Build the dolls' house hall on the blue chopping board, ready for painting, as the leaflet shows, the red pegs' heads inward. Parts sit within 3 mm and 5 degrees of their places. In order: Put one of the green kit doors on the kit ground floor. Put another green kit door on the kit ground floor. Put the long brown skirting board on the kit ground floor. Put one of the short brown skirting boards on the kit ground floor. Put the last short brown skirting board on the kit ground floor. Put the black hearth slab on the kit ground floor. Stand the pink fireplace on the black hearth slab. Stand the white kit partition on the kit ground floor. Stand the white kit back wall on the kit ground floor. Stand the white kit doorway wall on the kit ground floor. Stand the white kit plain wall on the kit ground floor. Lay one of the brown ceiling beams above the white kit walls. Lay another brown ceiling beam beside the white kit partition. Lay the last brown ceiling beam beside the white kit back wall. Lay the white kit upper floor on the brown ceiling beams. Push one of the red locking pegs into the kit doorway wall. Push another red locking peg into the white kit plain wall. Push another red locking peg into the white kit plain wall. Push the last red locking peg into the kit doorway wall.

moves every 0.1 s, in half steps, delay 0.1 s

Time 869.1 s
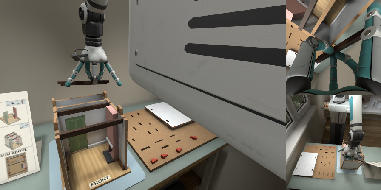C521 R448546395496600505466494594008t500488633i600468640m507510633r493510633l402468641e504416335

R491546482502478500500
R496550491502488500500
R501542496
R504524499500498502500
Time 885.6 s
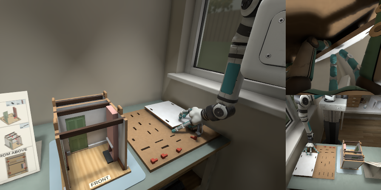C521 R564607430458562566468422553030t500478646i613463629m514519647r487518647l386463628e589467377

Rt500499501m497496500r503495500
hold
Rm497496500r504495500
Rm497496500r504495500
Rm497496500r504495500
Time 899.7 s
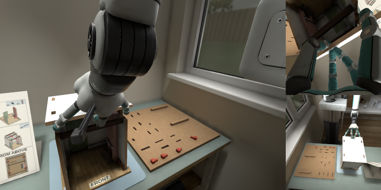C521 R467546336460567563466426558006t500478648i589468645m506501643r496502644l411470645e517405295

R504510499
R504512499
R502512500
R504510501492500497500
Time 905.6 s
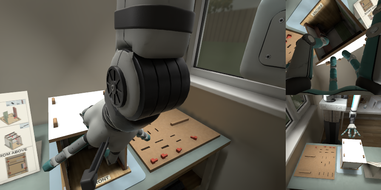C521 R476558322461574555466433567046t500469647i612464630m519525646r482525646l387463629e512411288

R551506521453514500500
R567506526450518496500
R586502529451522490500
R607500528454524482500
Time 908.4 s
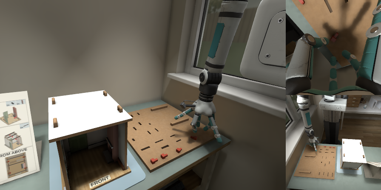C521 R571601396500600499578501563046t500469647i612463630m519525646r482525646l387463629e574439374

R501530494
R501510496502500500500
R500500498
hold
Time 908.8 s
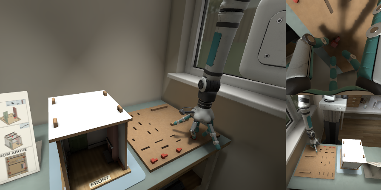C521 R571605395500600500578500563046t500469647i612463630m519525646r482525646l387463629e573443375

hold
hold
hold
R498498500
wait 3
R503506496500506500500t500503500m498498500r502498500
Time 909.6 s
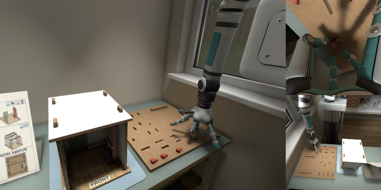C521 R570605396500600500578500563046t500469647i612463630m519525646r482525646l387463629e573443374

R503514494500512500500t500505500m496495500r503496500
R501522494t500505500m497496500
R500528498t500505500m497496500r503496500
R500518500t500505500m497496500r503496500
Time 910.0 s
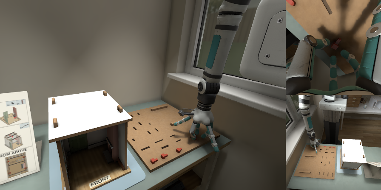C521 R571608395500600500581500558038t500473647i612463630m516522646r484522647l387463629e573446375

Rt500502500m499498500r501498500
R500500498t500507497i500501500m496495498r504495498l501501501
Rt500514493i497501503m492489494r508489494l504501504
Rt500514493i494502505m492489494r508489494l507502506
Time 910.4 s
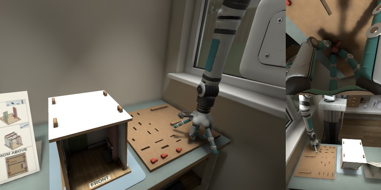C521 R571611395500600500581500558025t500481645i611464631m512517646r488517646l388464630e573448376

Rt500515491i494502505m491488492r509488492
Rt500515490i494502505m491486490r508489492l506502505
Rt500515490i494502505m491484489r506492494l506502505
Rt500512493i495502504m492485491r505495497l506502505
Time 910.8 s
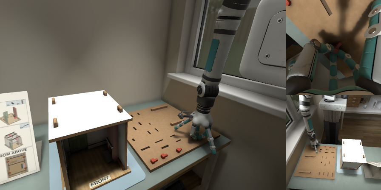C521 R571611395500600500581500558008t500489641i604466637m509514644r494507640l395466636e573448376

Rt500507496m494488493r503500499l506502504
Rr503500499l503501502
R502496498
R502484498t500508496m493487493r504499499l503501502
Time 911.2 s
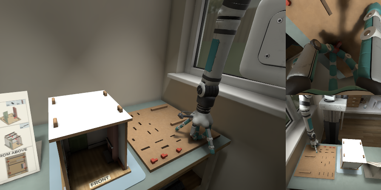C521 R571611395500600500581500558009t500489642i600468640m509514644r494507641l401468640e573448376

R500466498
R500442498
R500420498t500510494m493486491r505499498
R498396498
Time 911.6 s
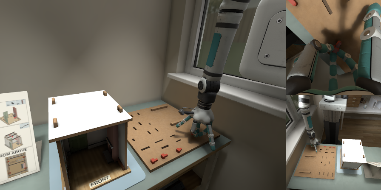C521 R571604395500600500581500558009t500488643i600468640m509514645r494507641l403468642e573441374

R495378495t500512492m491484489r506497496
R482372489500498500500t500514490m489482487r507495495
R465374480500496500500t500517489m488480486r508494494
R444384470500492500500t500516489
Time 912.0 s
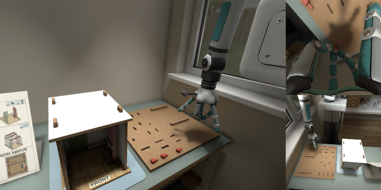C521 R569579394500600501581500559008t500489642i600468640m510513645r495507641l404469642e573418365

R426398461498490500500m488480485
R409418452498488502500t500515490
R395436448500486502500
R388454442500484502500
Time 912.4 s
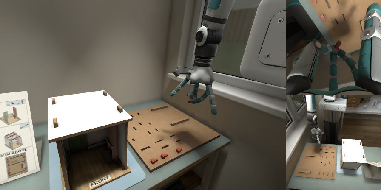C521 R550555384500600501576500565008t500490642i600468640m510513645r495507641l404469642e562397345

R383468439500482502500
R381482439498482502500m488479484r508495495
R381490439500484502500
R381494439500482502500
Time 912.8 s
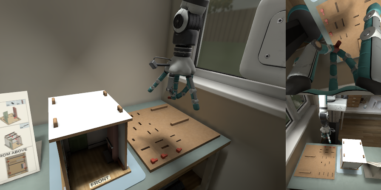C521 R525549372499600501567500575008t500490642i600468640m510513645r495507641l404469642e549394334

R379494439500478502500
R379494439500476502500
R378494441500474502500t501515489m486479483r508496495
R378494443500470502500
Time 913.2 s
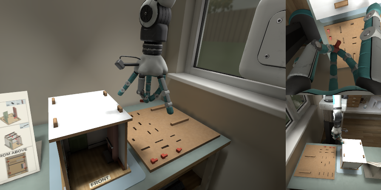C521 R502548360499600501556499583008t500489642i600468640m511513645r496507641l404469642e540396327

R378494443500464502500
R378494445501454504500
R379494449501448504500t501515490m485479482
R388498454502444502500
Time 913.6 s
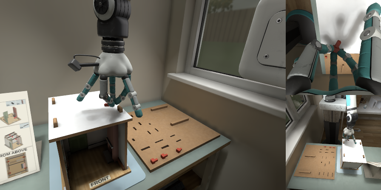C521 R471546346498600502526499597008t500490642i600468640m511513645r496507641l404469642e525402317

R403504461504446503500
R426516471502456502500t501515490r507496496
R451524479502470502500
R475528490502484502500
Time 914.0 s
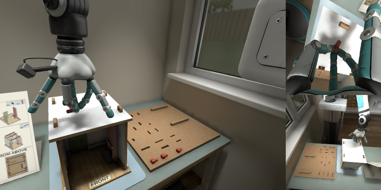C521 R453548339497600502493497600008t500489642i600468640m510513645r496507641l404469642e518408314

R494528497t501510494i499500500m487482486r504501499
R502516500t501508496m488483487r503502500
Rt501508495
R504498499t501509494i496501502
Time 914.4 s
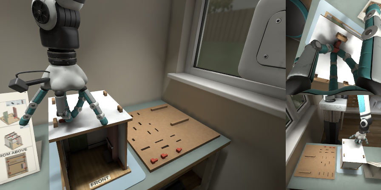C521 R449554338496600503486497599009t500489643i598468641m510513645r495508642l404469642e514413314

Rt501510494i495501503
Rt501510494i495501503
Rt501509494i496501502r503500499
Rt501509494i498501501
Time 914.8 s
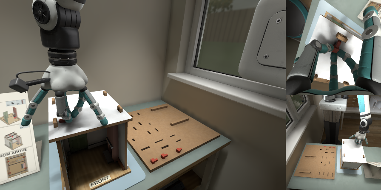C521 R449554338496600503486497599009t500488643i593470644m510513645r495509642l404469642e514413314

R504498499t501509494
Rt501510494i499501500
Rt502510494
Rt502510494i498501501
Rt502510494i498500501r502499499
Rt502510494
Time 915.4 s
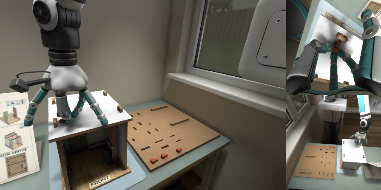C521 R449554337496600503486497599009t500488643i590471645m509513645r495509642l404469642e514413314

R504500499t502510494
R502502498t502510494
R499504496t502510494
R497504495t502510494
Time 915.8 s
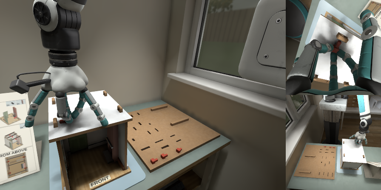C521 R449555337496600503486497599009t500488643i589471645m509513645r495509642l404469642e514414314

R497500493t502510494
R495498493t502510494
R493498495t502511493m489482486r503499498
R493498495t502511493
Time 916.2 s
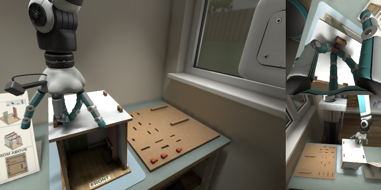C521 R448555336496600503486497599009t500488643i589471645m509513644r495509642l404469642e513414313

R493498493t502511493
R493498493t502511494r502499499
R495498493t502511493
R497498495t502511493
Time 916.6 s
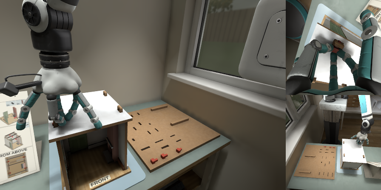C521 R446555335496600503486497599009t500488643i589471645m509512644r495509642l404469642e512415312

Rt502511493
Rt502511493
Rt502511493
Rt502511493
R502496498t501506497m494491494r501499500
Rt500501500m500499500r500499500
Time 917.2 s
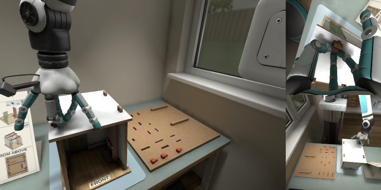C521 R445555335496600503486497599009t500488643i589471645m509512644r495509642l404469642e512415312

R502496498t500499500m501500500r500501500
R502494500m500500499r500501500
Rm500500499
Rt500500499
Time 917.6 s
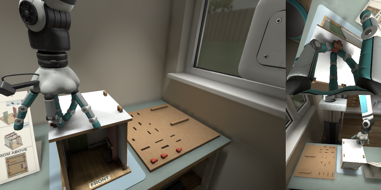C521 R445555335496600503486497599012t500486644i589471645m511514645r494509643l404469642e512415312

R504496499
hold
Rr499501500
R502498498
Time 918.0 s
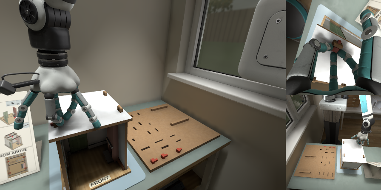C521 R445554335496600503486497599013t500486643i589471645m511514645r494509643l404469642e512415312

Rt500501500m499499500
Rm499499499
hold
Rm499498499
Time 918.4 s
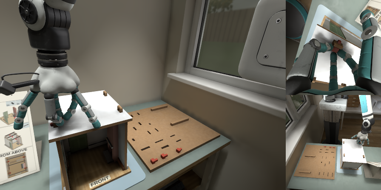C521 R445554335496600503486497599013t500486644i589471645m510514645r493510643l404469642e512415312

hold
hold
Rt500501499m499498499
hold
Rt500500499m499499499
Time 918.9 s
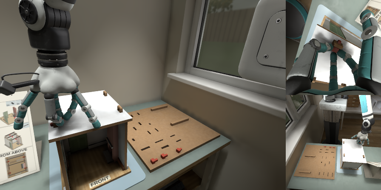C521 R445554335496600503486497599013t500486644i589471645m510514645r493510643l404469642e512415312

R504484499
R506466499r500501500
R520454503500496500500
R541456509500490500500t500496502i511496494m502502501r497504502l492497494
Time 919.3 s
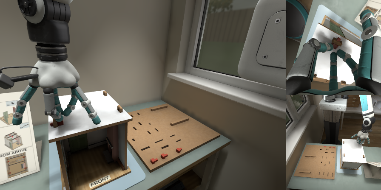C521 R446550335496600503485496599013t500486643i589471645m509513644r493511643l404469642e514413311

R572470516500480500500t500494503i515495491m502503502r496505503l488496491
R603488524500472498500i515496491m503503502r495505503l488496491
R623504529501468496500t500497502i512497491m502502502l491497492
R632516533501466496500t500498501i509497492r498502501l494498495
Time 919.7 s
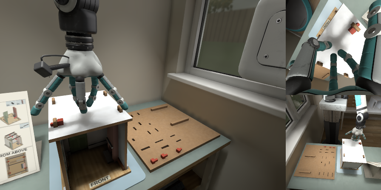C521 R467546340496600502466496594024t500480646i607466635m512516646r489516646l391464632e525401314

R634522535500464498500i504499496
R633524539500464498500r499501501l496499496
R631522543501464496500
R630522547501464496500i504498496
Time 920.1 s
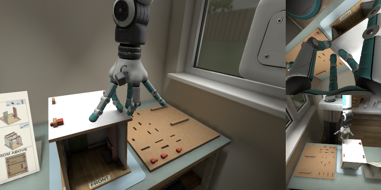C521 R492550348497600501445497583026t500479646i607466635m513517647r488517646l389464631e532397320

R627524552501464496500i504498496l496499496
R626526558501464496500l496499496
R622534559500464498500
R614548558500466498500
